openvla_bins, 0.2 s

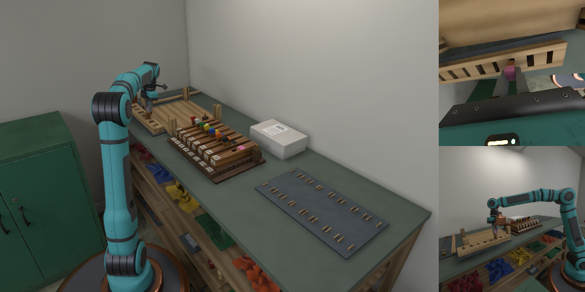R -395 -205 1601, -17 84 52, 62 50 -60, 16. Base. Camera 1610, -1 -86 -51

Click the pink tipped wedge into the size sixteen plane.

127 127 129 121 131 125 0 128 128 128
